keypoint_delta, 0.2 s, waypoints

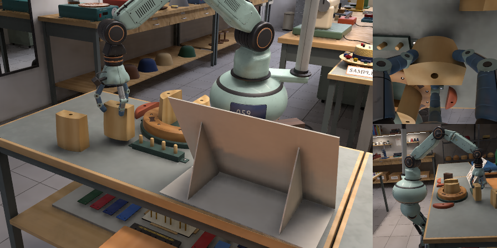R -222 466 1213, 1 100 0, -53 0 85, 62, tips 0 -39 147, 34 21 147, -32 19 149. Base. Camera 591, 1 39 92, 100 -2 0

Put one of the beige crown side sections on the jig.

R530418510492501513506500487t500508498i489498498m515490496 B500500500
